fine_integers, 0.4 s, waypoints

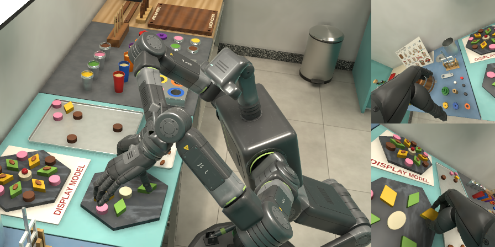R 474 -59 62, 0 -1 -100, 64 -77 1, 16, tips 15 24 124, 15 66 126, 6 43 69, -10 41 61, -21 40 55. L 546 289 300, 0 0 -100, -100 0 0, 96, tips 15 12 123, 21 -106 124, 4 -106 125, -13 -107 122, -28 -104 102. Base. Camera 687 1130 1139, -25 -76 -60, -96 26 7
47370,-5867,6249,29478,10652,8,1574,1502,2406,12447,1469,6638,12594,645,4323,6903,-1022,4118,6101,-2129,4036,5497,54607,28938,30010,22201,-22191,4,9600,1505,1202,12308,2108,-10566,12424,399,-10619,12530,-1252,-10691,12154,-2812,-10437,10222,0,0,0

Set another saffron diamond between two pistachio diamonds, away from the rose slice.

46951,-4498,3497,30015,9388,-81,85,1517,2892,12365,1513,6172,12500,635,4324,6894,-1047,4054,6093,-2081,4032,5477,54627,28823,29958,22205,-22199,-19,9600,1506,1202,12308,2108,-10566,12423,399,-10619,12530,-1252,-10691,12154,-2812,-10437,10222,-8,-1,-2
